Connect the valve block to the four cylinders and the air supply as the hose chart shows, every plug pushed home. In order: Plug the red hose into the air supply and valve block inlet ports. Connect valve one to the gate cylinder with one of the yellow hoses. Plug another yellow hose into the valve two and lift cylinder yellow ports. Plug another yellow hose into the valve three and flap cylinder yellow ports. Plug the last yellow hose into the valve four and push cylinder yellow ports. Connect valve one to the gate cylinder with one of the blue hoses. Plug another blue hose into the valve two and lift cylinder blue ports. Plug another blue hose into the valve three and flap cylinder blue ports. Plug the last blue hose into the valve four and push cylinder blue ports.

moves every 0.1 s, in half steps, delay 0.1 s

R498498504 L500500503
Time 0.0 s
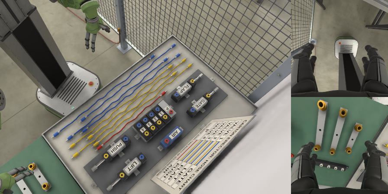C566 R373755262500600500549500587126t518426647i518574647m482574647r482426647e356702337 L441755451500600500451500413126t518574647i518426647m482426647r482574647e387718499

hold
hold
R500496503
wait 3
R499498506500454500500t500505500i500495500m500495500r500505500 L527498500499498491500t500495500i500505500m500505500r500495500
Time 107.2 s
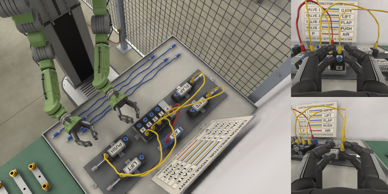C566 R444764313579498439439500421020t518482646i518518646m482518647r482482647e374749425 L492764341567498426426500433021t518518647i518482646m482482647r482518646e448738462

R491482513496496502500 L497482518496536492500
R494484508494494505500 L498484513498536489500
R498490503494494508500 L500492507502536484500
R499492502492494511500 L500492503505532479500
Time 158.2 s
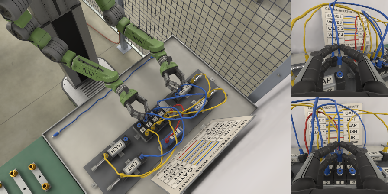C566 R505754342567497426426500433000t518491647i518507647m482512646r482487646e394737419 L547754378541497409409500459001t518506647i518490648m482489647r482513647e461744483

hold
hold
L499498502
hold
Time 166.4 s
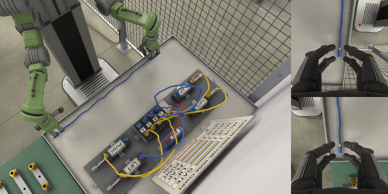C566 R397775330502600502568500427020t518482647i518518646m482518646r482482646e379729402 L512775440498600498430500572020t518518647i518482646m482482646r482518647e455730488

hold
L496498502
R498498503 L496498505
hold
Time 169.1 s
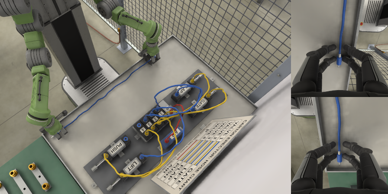C566 R398786330502600502569500428014t518485647i518515647m482515647r482484647e379733403 L513786439499600498432500573014t518515647i518485646m482484646r482515646e455735488

Rt500505500i500495500m500495500r500505500 Lt500495500i500505500m500505500r500495500
Rt500505500i500495500m500500501r500500501 Lt500495500i500505500m500503500r500499500
Rt500505500i500495500m500501500r500500499 Lt500495500i500505500m500501500
Rt500506500i500494500r500500499 Lt500495500i500505500
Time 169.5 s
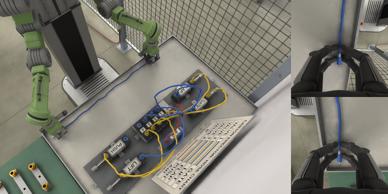C566 R398786330502600502569500428003t518491647i518510647m482513647r482486647e379733403 L513786438499600498432501573004t518509647i518490647m482486647r482514647e455735488

Rt500507499i500493499 Lt500494500i500506500
Rt500503499i500495499 Lt500493499i500507499
Rt500507497i500490496m500492498r500507498 Lt500495498i500506498m500505499r500496499
Rt500512494i500484493m500486495r500513496 Lt500490495i500514494m500513495r500488496
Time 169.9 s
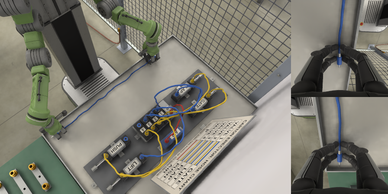C566 R398786330502600502569500428002t518492648i518510648m482515647r482486646e379733403 L513785439499600498432501573002t518508649i518490648m482486647r482514647e455735488

Rt500515492i500480490m500482492r500517493 Lt500486493i500520490m500518492r500483493
Lt500484492i500521489m500519491r500481492
Rt500515493 Li500521490r500482492
Lm500518492
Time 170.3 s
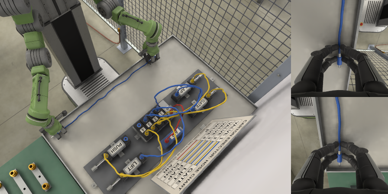C566 R398786330502600502569500428001t518492647i518509647m482512646r482488646e379733403 L513786439498600498432500573001t518508648i518491648m482488647r482512647e455735488

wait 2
R508472496498506496500 L506474492498494499500
R518440486495514494500 L513440482495486496500
R521430478491520488500 L518430476490476493500
R520442480492526484500 L518446476487468491500
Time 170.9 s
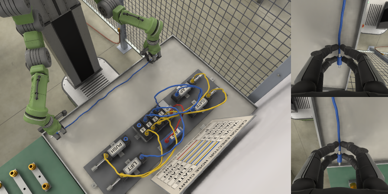C566 R401776327507600498562494422001t518492648i518509647m482512646r482488646e380729402 L516776435501600494425505566001t518508648i518491648m482488647r482512647e457731486

R523452479491530478500 L520454473484466491500
R526456475491528476500 L521458471483468490500
R528460471492526474500 L525460469481468489500
R528462471490526473500e498494496 L525464466478470489500e505508496
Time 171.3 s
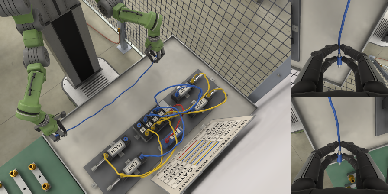C566 R407767321523597489542480412001t518492648i518509647m482512646r482488646e379727401 L521767428511598484412517544001t518508648i518491648m482488647r482512647e457730485

R530464472491524471500 L525468466477472491500
R532468474492522470500 L524470468474472491500
R529470474491522468500 L522470467473474490500
R528474476492522467500 L521476468474474491500
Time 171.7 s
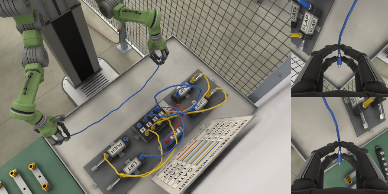C566 R415760314540589478520468408001t518492647i518509647m482512646r482488646e378727401 L526760420523593470407529521001t518508648i518491648m482488646r482512647e458731485

R528478479495520466500 L518480469473476493500
R528482479495520466500 L518482469470476493500
R525484479496518465500 L515486469469476492500
R524486481498518466500 L514486471468478494500
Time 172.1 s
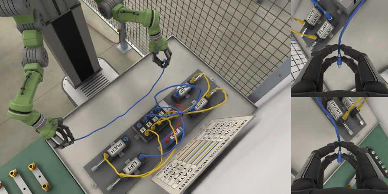C566 R421755309557576468498463407001t518492647i518509647m482512646r482488646e377729402 L531756412534584457407536496001t518508648i518491648m482488646r482512647e456734486

R524486478499516464500 L514486471466480495500
R525486476499516464500 L515486469468480496500
R525488473499516464500 L516488467467480498500
R525490473500514466500 L516488467465480497500
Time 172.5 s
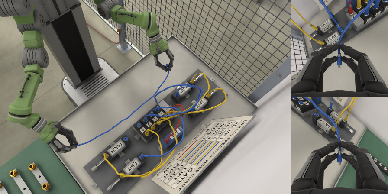C566 R427752303570559461477466409000t518493647i518508647m482512646r482488646e376732403 L535753404543571444410534474001t518507648i518491648m482488646r482512647e454737488

R525490473503512465500 L518490469464482498500
R523490472503512465500 L518492469464484498500
R522492477505512466500 L515494469464484501500
R521494478506512468500 L512496469463484503500
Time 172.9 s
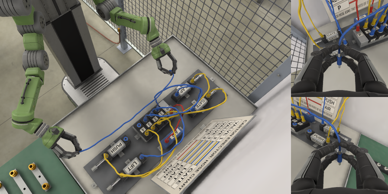C566 R433750297579542456462477410000t518493647i518508647m482512646r482488646e376733401 L539751397551555434414525454001t518507648i518491648m482488646r482512647e453740489

R522498484510510470500 L509498472463486503500
R521498488510508473500 L502500474463486503500
R520500497510508473500 L493502475463488503500
R517498507509508474500 L480504473463490503500
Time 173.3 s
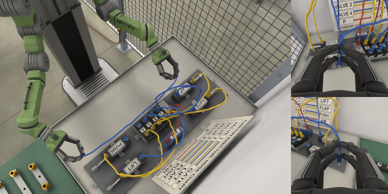C566 R438749293584528453453493412000t518493647i518508647m482512646r482488646e377735400 L540751390557538427419508441000t518507648i518491648m482488646r482512647e451742490

R527500525504504481500 L456504458465496494500t500485493
R537498537499502487500 L434502444468502486500
R544500545497500490500m500484493 L421500435472512484500
R548500545496498492500 L418500430476520485500
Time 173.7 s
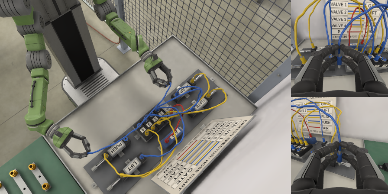C566 R445749300585519452451500413000t518493647i518508647m482512646r482488646e378738406 L528751378558516420419500441000t518507648i518491648m482488646r482512647e448745492

R552500548496496492500 L419502428479524487500
R551500549498494493500 L419502428481524489500
R551500549496494495500 L419502428481524489500
R551498549496494495500 L417502427480524490500e512498464
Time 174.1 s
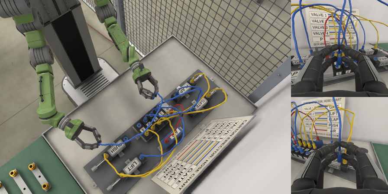C566 R456750310588514454453500412000t518493647i518508647m482512646r482488646e378740412 L511751362544499410410500456000t518507647i518491648m482488646r482512647e449747488

R552500551498494493500 L417502427482522491500e510492455
R551502549498492493500 L416504428483518493500
R544504542496490492500 L427504437485510494500
R535506530495488489500 L443502449488498496500
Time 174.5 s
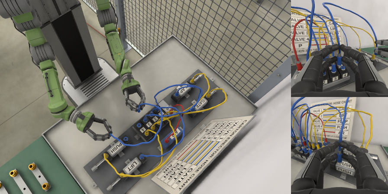C566 R467750320590509458458500409000t518493647i518508647m482512646r482488646e379741416 L494751347532485407406500467000t518507647i518491648m482488646r482512647e451746478

R527506515495488489500 L472502464496482499500
R523508502494490491500 L498504479503468502500
R528506493496494492500 L513504482511464505500
R533506489498496493500e510504483 L520506480515464506500e494452441
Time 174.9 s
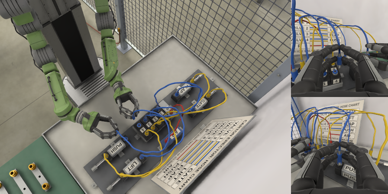C566 R473752320593502464464500407000t518493647i518508647m482512646r482488646e381742412 L492752341550486415414499450000t518507647i518491648m482488646r482512647e450741469

R539506487496496492500e523506465 L526504472516466509500
R542508486496496492500 L525504469513470509500
R529508491 L517502480508482506500
hold
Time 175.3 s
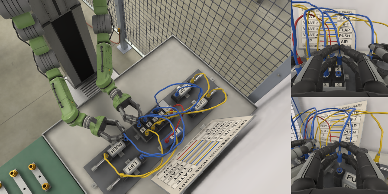C566 R481754317594496467466500406000t518493647i518508647m482512646r482488646e386743406 L497754335567496426426500433000t518506647i518491648m482488646r482512647e449733456

R498498506500500500500 L499496504500498500500
hold
R499496504
hold
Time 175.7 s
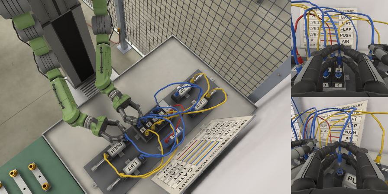C566 R481753318594496467466500406000t518493647i518508647m482512646r482488646e386743406 L497754336567496426426500433000t518506647i518491648m482488646r482512647e449733455

hold
R502500501 L502498501
L503498502
R500498503 L502496504500500500500
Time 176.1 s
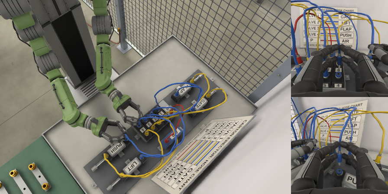C566 R481754317594496467466500406000t518493647i518508647m482512646r482488646e386743406 L498754335567496426426500433000t518506647i518491648m482488646r482512647e449733455

hold
R500498503
hold
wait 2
L500498503
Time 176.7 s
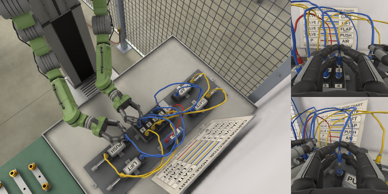C566 R481754317594496467466500406000t518493647i518508647m482512646r482488646e386743405 L498754335567496426426500433000t518506647i518491648m482488646r482512647e449733455

R499500504 L500502503
R499512504 L499514504
R499524504 L501526506
R498524503 L499526504
R498520503 L499520504
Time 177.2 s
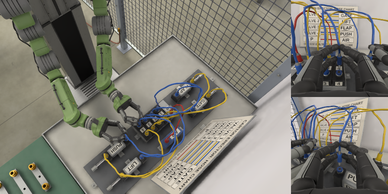C566 R481757318594496467466500406000t518493647i518508647m482512646r482488646e386744405 L498758336568496426426500432000t518506647i518491648m482488646r482512647e449734454

R499516504 L498516503
R498514506 L498514503
R499506504 L498506503
hold
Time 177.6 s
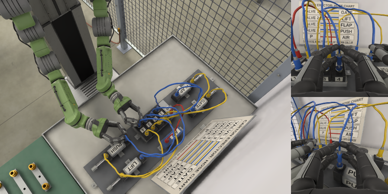C566 R481761318594496466466500406000t518493647i518508647m482512646r482488646e386744405 L497761336567496426426500432000t518506647i518491648m482488646r482512647e449734453

R500502503
R500502503
R500504503t500518491i500476487m500478490r500521490 L500504503t500483491i500526486m500523489r500477489
R500510503t500526484i500464476m500467480r500533480 L500510503502500501500t500474484i500538475m500535479r500465479
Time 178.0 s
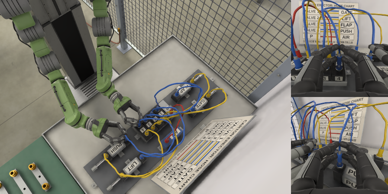C566 R481761318594496466466500406000t518493647i518508647m482512646r482488646e386744405 L497761336567496426426500432000t518506647i518491648m482488646r482512647e449734453

R499518504500500503500t500530480i500459470m500461474r500538475 L500518503503500502500t500470480i500543469m500541473r500460473
R499526504502500504500t500531480 L500526503i500543468m500541472
R500530503504500505500r500538475 L500534503505500504500
R500532503 L500534503506500505500t500470480r500460473
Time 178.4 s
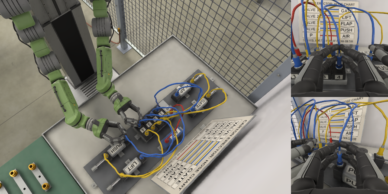C566 R481763318594497466466499406000t518493647i518508647m482512646r482488646e387744404 L497763336568497426426500432000t518506647i518492647m482488646r482511646e450734452

R498538503504500508500 L499538504506500505500
R499540502i500459470m500461474 L500540503
R502534501 L502536501505500504500
R499536502
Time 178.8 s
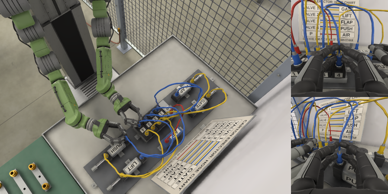C566 R481764318594498466466499406000t518494647i518508647m482512646r482489646e387744403 L497764336568498427427499432000t518506647i518492647m482488646r482511646e450734451

hold
hold
R500512503503500502500 L502514501504500501500
R500494503503500500500 L502494501503500500500
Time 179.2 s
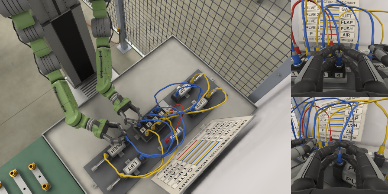C566 R481764318594498466466499406000t518494647i518508647m482512646r482489646e387744403 L497764336568498427427499432000t518506647i518492647m482488646r482511646e450734451

R499490502 L502492501
L500492503
R499492504
hold
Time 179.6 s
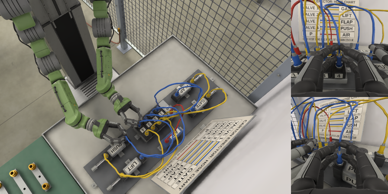C566 R481764318594498466466500406000t518494647i518508647m482512646r482489646e386745405 L497764336568499427427500432000t518506647i518492647m482488646r482511646e449734453

Rt500530480i500460470r500537475 Li500542469m500540473r500461473
R498494503t500521486i500470480m500471483r500528483 L499496504t500479487i500531479m500531482r500470482
R498496503t500502495i500493494m500491495r500509495 L499498504t500499496i500508494m500510495r500491495
R496498505t500488499i500510499m500506500r500494500 L498498506t500512499i500490499m500494500r500507500
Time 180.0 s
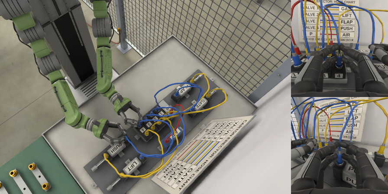C566 R481764318594498466466500406000t518493647i518508647m482512646r482488646e386744405 L497764336568498427427500432000t518506647i518492647m482488646r482512646e449734453

R490498507t500487500i500513500m500509501r500492501 L493498510t500514500i500488499m500491500r500509500
R463494517t500487501i500515501m500509501r500491501 L476496529t500514501i500486500m500491500r500509500
R435494527t500495501i500508501m500506501r500494501 L458494551t500506501i500493501r500505501
R417492536500500497500t500500501i500502501m500501501r500498501 L448490564498500499500t500501500m500499500r500501500
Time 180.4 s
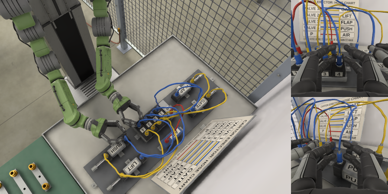C566 R476763320594498466466500406026t518479646i518520646m482520646r482480646e382746410 L494764339568499427426500432025t518521646i518480646m482480646r482520646e447736460

R412490542499498494500t500502500m500499500r500501500 L446490570495500496500t500498500i500501500
R417496553498498493500i500498500m500499500 L447496573494500495500r500499500
R425500562496500492500 L451500573493500492500i500501500
R434502563496500492500 L454500570493500492500
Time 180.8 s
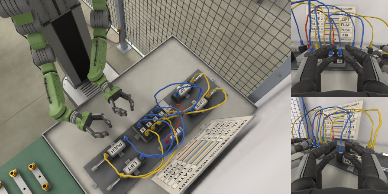C566 R457762330594495467467500406024t518480646i518521647m482520647r482480647e375747424 L482762354567495426426500433024t518520646i518480646m482480646r482521646e445739475

R443500557 L459500559
R466500537 L474500535497498498500
R489500515500498497500
hold
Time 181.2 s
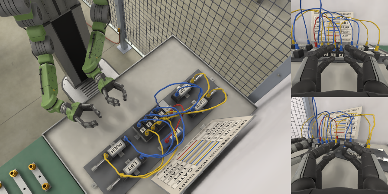C566 R447761339594492467466500406024t518480646i518520646m482520647r482480646e373747433 L475762364567492427426500432024t518520646i518480647m482480646r482520647e444740481

hold
hold
hold
R496498505 L498498506
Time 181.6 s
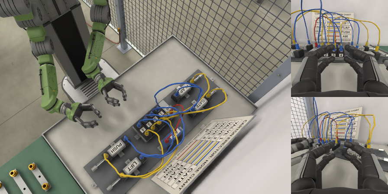C566 R448762339594491467467500406024t518480646i518520646m482520647r482480646e373747432 L475762364568491427427500432024t518520646i518480647m482480646r482520647e444740481

R496498505 L497498508
hold
hold
hold
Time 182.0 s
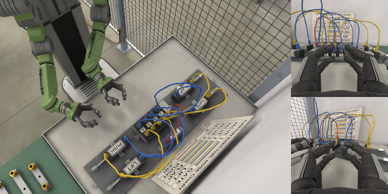C566 R447761339594491467467500406024t518480646i518520646m482520647r482480646e373747433 L475762364568491427427500432024t518520646i518480647m482480646r482520647e444741482

hold
hold
hold
hold
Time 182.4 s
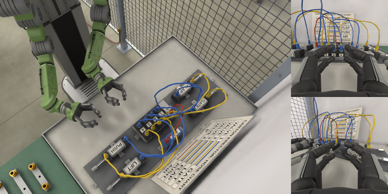C566 R447762339594491467467500406024t518480646i518520646m482520647r482480646e373747433 L475762364568491427427500432024t518520646i518480647m482480646r482520647e444741482

hold
hold
hold
hold
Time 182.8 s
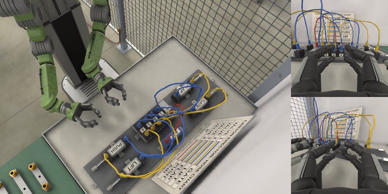C566 R447762339594491467467500406024t518480646i518520646m482520647r482480646e373747433 L475762364568491427427500432024t518520646i518480647m482480646r482520647e444741482

done
